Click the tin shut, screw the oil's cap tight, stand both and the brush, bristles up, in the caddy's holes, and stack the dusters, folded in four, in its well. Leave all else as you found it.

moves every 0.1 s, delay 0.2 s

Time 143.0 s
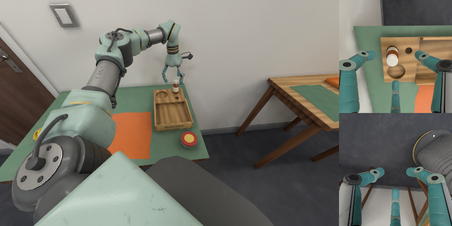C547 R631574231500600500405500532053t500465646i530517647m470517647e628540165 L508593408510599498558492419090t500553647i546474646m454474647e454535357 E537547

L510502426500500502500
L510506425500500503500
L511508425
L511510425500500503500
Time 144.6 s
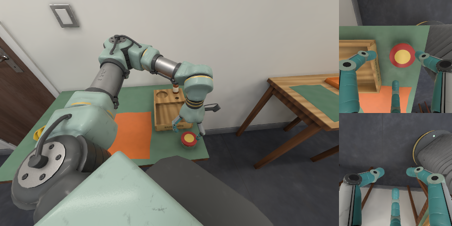C547 R632574231500600500405500532053t500465646i530517647m470517647e628540165 L521605325500600501558500419090t500553647i546474646m454474647e459539358 E537547

hold
hold
L500506499
L500513499
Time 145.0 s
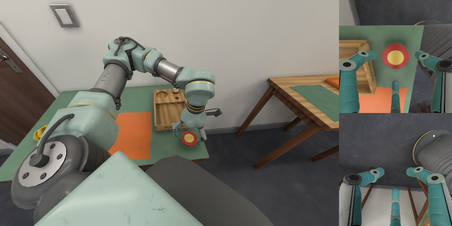C547 R632574231500600500405500532053t500465646i530517647m470517647e628540165 L521606322500600500558500419090t500553647i546474646m454474647e461540358 E537547

L500521499
L500524499
L500523499
L499519499
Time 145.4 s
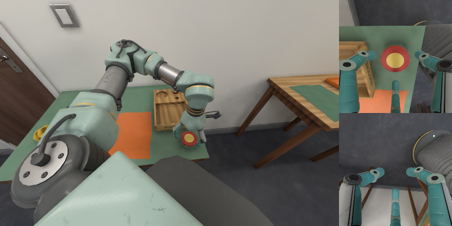C547 R632574231500600500405500532053t500465646i530517647m470517647e628540165 L521611322500600500558500419090t500553647i546474646m454474647e462542358 E537547

L499512499
hold
hold
hold
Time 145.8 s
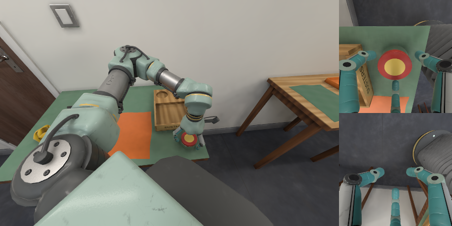C547 R632574231500600500405500532053t500465646i530517647m470517647e628540165 L522617321500600500558500419090t500553647i546474646m454474647e463546358 E537547

hold
Lt500496500i496502500m504502500
Lt500495500
Li495503500m504502500
Lt500495500i496503500m504502500
Lt500495500i496503500m504502500
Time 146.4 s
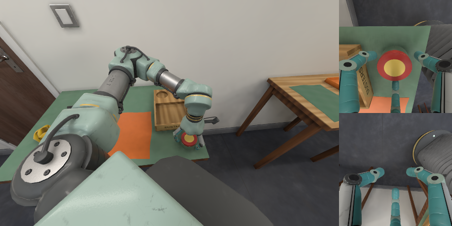C547 R632574231500600500405500532053t500465646i530517647m470517647e628540165 L522617321500600500558500419084t500550647i543475646m456475647e463547358 E537547

Lt500495500i496502500m504502500
Lt500495500i496502500m504503500
Lt500495500i500499500m504503500
Lt500495500m500500499
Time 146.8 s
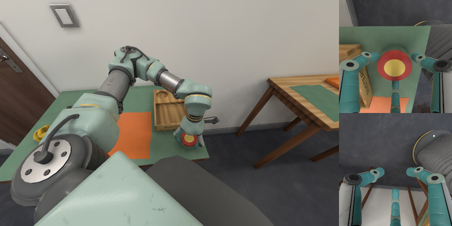C547 R632574231500600500405500532053t500465646i530517647m470517647e628540165 L522617321500600500558500419075t500545647i540478647m460477647e463547358 E537547

Lt500495499i493504499m506503499
Lt500491497i485509497m513507497
Lt500487496i480512495m519511495
L499497500
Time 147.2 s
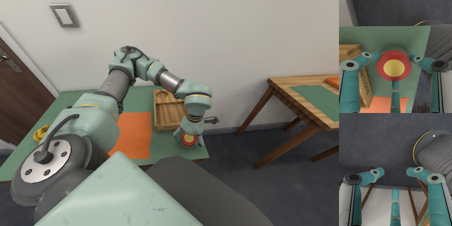C547 R632574231500600500405500532053t500465646i530517647m470517647e628540165 L522617321500600500558500419070t500541647i539478646m462478646e463547358 E537547

L499486500m518509496
L499472501
L497454505m518509496
L493442513i481510495
L486443529
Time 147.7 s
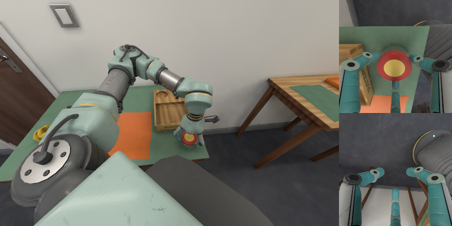C547 R632574231500600500405500532053t500465646i530517647m470517647e628540165 L522614321500600500558500419069t500540646i538479646m462478646e462545358 E537547

L479452546
L474463559
L471470567
L470474570
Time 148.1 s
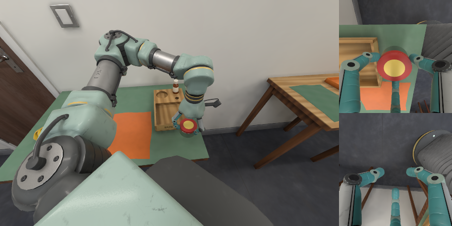C547 R631574231500600500405500532053t500465646i530517647m470517647e628540165 L519598329500600500558500419069t500540646i538479646m462478646e454535357 E537547

L469477571
L469480572
L469482572
L468484573i480509495m518508496
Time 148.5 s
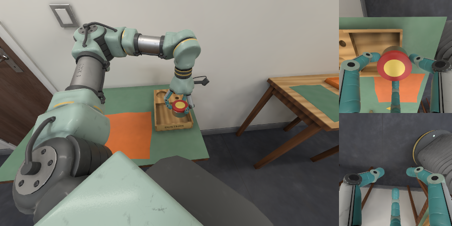C547 R632574231500600500405500532053t500465646i530517647m470517647e628540165 L510590350501600499558499419069t500540646i538479646m462478646e440531354 E537547

L468486573
L468489573
L469494572
L470506569
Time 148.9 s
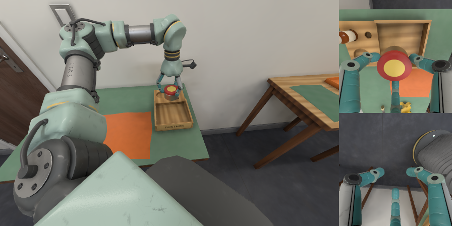C547 R632574231500600500405500532053t500465646i530517647m470517647e628540165 L501585373501600499559499419069t500540646i538478646m462478646e434529352 E537547

L473521563
L479540550
L485552536
L490552522
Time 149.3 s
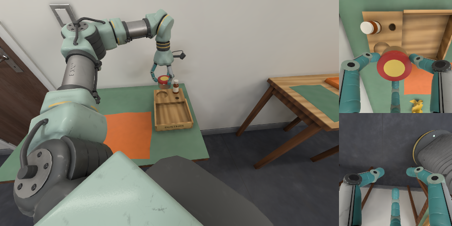C547 R632574231500600500405500532053t500465646i530517647m470517647e628540165 L492586395501600499559499419069t500540646i538478646m462478646e435529353 E537547

L494543513
L496527506
hold
hold
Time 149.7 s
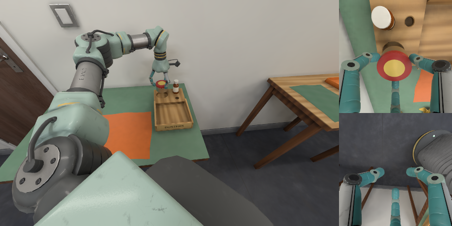C547 R632574231500600500405500532053t500465646i530517647m470517647e628540164 L488601404500600499558499419069t500540646i538478646m462478646e438537355 E537547

Li481508495m519508496
hold
hold
hold
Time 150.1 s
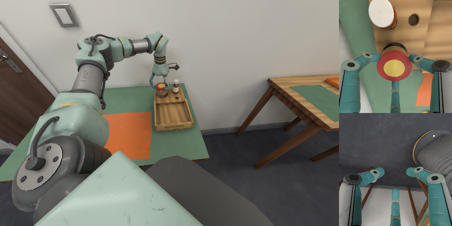C547 R632574231500600500405500532053t500465646i530517647m470517647e628540165 L488605405500600500558500419069t500540646i538478646m462478646e438539355 E537547

L500498499
hold
L501498499
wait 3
Lt500489498i480509495m520507496
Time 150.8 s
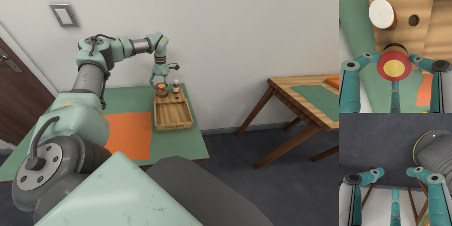C547 R632574231500600500405500532053t500465646i530517647m470517647e628540165 L488605405500600500558500419069t500540646i538478646m462478646e438539355 E537547

hold
L499499498
L500506498
L500513497501500501500
L500517497
L500518498
L499517498
